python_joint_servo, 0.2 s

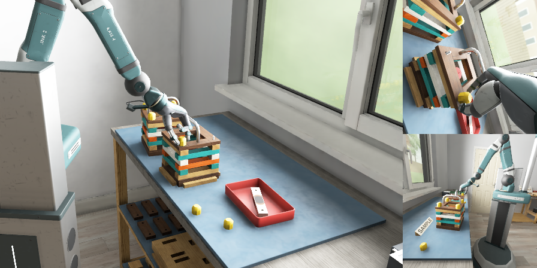R joints 68 12 142 -19 -35, 213 -406 176, -24 -32 -91, 75 -66 4, 18, tips 15 23 124, 15 69 125, 6 43 74. Torso joints 663. Base. Camera -1036 -507 714, 92 3 -38, 4 -100 3
arm.servo_j([1.194, 0.204, 2.483, -0.329, -0.607])
arm.gripper.move(0.018)
arm.move_thumb(0.015, 0.023, 0.124)
arm.move_index(0.015, 0.069, 0.125)
arm.move_middle(0.006, 0.043, 0.074)
torso.move(0.663)
base.move(0.000, 0.000, 0.000)

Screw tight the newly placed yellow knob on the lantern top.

arm.servo_j([1.190, 0.204, 2.483, -0.329, -0.604])
arm.move_thumb(0.015, 0.024, 0.125)
arm.move_index(0.015, 0.070, 0.125)
